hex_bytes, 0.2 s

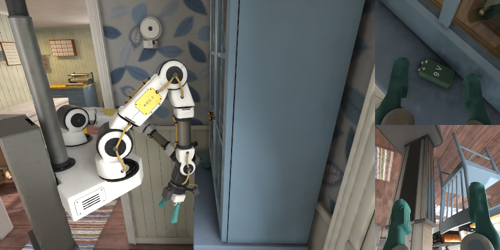R -90 562 595, -37 91 -20, 60 7 -80, 72. L 72 609 1020, 72 52 46, 54 0 -84, 66. Camera 653, -1 35 94, 100 3 0

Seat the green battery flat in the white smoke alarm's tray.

8008008008008008000007FF802809800800800155
